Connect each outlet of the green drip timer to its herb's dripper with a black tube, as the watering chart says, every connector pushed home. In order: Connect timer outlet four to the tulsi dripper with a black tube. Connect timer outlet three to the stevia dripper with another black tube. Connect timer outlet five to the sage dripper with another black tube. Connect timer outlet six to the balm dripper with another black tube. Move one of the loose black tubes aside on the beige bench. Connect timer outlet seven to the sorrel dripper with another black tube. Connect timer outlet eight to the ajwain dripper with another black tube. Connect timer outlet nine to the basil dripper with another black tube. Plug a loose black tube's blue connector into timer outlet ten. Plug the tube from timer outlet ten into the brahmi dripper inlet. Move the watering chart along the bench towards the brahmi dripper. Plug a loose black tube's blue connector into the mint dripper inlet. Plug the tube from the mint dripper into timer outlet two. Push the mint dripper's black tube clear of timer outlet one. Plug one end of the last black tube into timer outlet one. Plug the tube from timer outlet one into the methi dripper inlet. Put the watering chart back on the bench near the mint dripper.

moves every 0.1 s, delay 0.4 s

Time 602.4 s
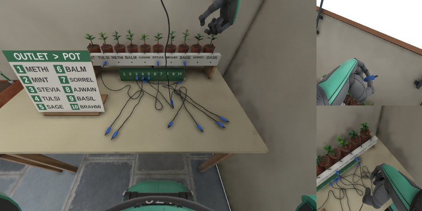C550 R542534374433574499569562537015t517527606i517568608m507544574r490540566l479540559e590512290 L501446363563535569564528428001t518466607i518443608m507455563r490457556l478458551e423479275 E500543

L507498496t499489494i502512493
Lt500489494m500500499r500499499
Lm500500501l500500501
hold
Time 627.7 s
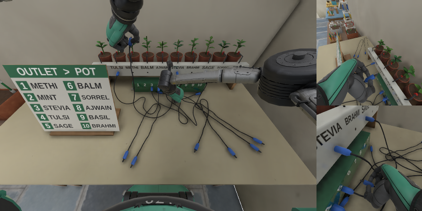C550 R520614365476587544596527500002t518534607i518556609m507546562r490543555l478542550e570534300 L474539358526581553597478487001t519466607i518444608m507455563r490457556l478458551e413504288 E500543

R502499513499499500500
R501499508
R501499505
R500499504t501507496i501492495
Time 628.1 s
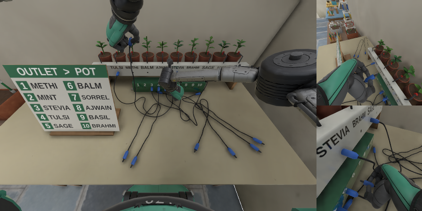C550 R521614369475587542596526502003t517534607i518557609m507546562r490543556l478542551e569534300 L474539358526581553597478487001t519466607i518444608m507455563r490457556l478458551e413504288 E500543

R500499504t501507497
R499498503
R499498503t501508496i502491495
R499497504t501510495i502490494
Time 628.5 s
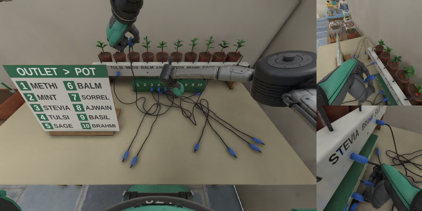C550 R521614373475588541596526502003t517534607i519557609m507546562r490543556l478542551e567535300 L474539358526581553597478487001t519466607i518444608m507455563r490457556l478458551e413504288 E500543

Rt502511495i503488493
Rt502512495
Rt503513494i503486492
hold
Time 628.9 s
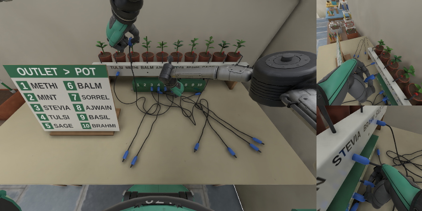C550 R521614374475588541596526502003t517534606i518557609m507546562r490543556l478542551e566535301 L474539358526581553597478487001t519466607i518444608m507455563r490457556l478458551e413504288 E500543

R499499503t503513493
hold
R500499501
R500499496 Lt501477487i505522482m500500499
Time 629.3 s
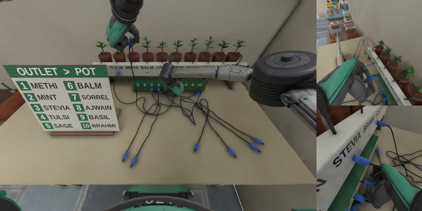C550 R521613375475588541596526502002t516535606i519557609m507546562r490543556l478542551e566535301 L474539358526581553597478487001t519466607i518444608m507455563r490457556l478458551e413504288 E500543

R500499491
R500500487
R500500486t502509496i502490495r500500499
R499501487501501500500t502506497i502492496
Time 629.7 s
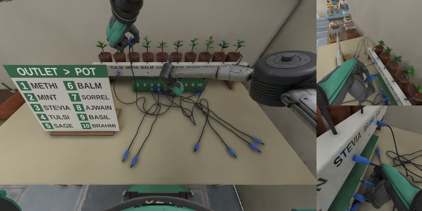C550 R521613374475588541596527502002t516534606i518557609m507546562r490543556l478542551e566535301 L474539358526581553597478487001t519466607i518444608m507455563r490457556l478458551e413504288 E500543

R498502488e502496500
R497503488501501500500t501507497
R497502490501501500500
R499501494
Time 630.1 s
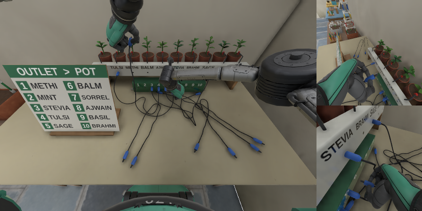C550 R521613369475587542596526502002t517534606i518557609m507546562r490543556l478542551e569534300 L474539358526581553597478487001t519465607i519444609m507455562r490457556l478458551e413504288 E500543

R500500497500501500500
hold
hold
hold
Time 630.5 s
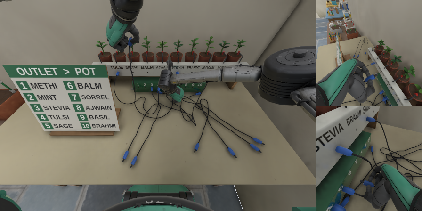C550 R520614365476587544596526501003t517534606i520557609m507546562r490543556l478542551e570533300 L474539358526581553597478487001t519465607i519444609m507455562r490457556l478458551e413504288 E500543

R500499505499500501500
R501499510498501501500
R502499512498501501500
R502499512498501501500
R502499512499501501500
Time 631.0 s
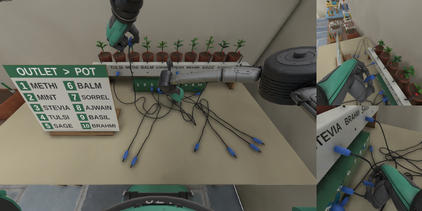C550 R520614365476587544596526500003t517534606i520557609m507546562r490543556l478542551e570533300 L474539358526581553597478487001t519465607i519444609m507455562r490457556l478458551e413504288 E500543

R502499512499501501500
R501499510
R500499507
R500499505
